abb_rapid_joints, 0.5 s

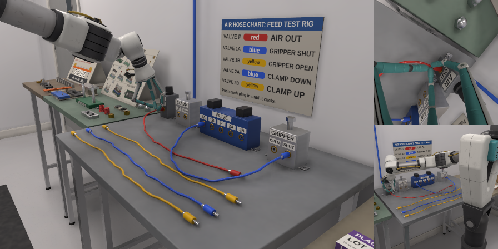R joints 67 9 -78 56 46 -74 66, 803 -79 896, 37 -11 -92, 89 -26 38, 24, tips 0 -27 168, 7 -12 192, -8 -12 193. Torso joints 449. Base. Camera -113 -937 1227, 75 58 -31, 61 -79 -1
MoveAbsJ [67.4,9.3,-78.0,55.5,46.2,-73.6,65.8], vmax, fine, tool0;
g_MoveTo 23.8;
Set_thumb [0.0,-26.7,167.6];
Set_index [6.5,-12.2,191.9];
Set_middle [-8.5,-11.7,192.5];
Set_torso [448.7];
Set_base [0.0,0.0,0.0];

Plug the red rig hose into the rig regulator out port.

MoveAbsJ [67.2,9.6,-78.0,56.2,45.6,-73.6,66.3], vmax, fine, tool0;
g_MoveTo 22.1;
Set_thumb [0.0,-27.0,167.4];
Set_index [-12.4,-5.0,186.9];
Set_middle [12.7,-4.7,186.4];
Set_base [-0.1,-0.2,0.0];
